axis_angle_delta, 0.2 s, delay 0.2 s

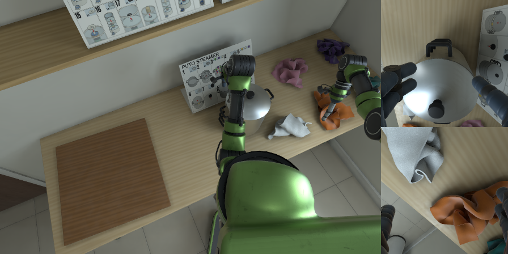R 696 -172 181, 7 1 -100, 100 0 7, 126, tips 0 -75 146, 12 74 147, -12 74 147. L 588 301 319, -5 -3 -100, 86 50 -6, 72, tips 0 45 146, 12 -44 147, -12 -44 146. Base. Camera 13 306 1131, 41 13 -90, 21 -98 -5

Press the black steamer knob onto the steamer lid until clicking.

right position: 0.0 0.0 0.0
left position: -1.3 2.7 0.2; rotation: 0.61 0.79 -0.01 0.3; gripper: 7.2; index: 0.0 -0.1 0.0; middle: 0.0 0.0 0.0
base: 0.0 0.0 0.0
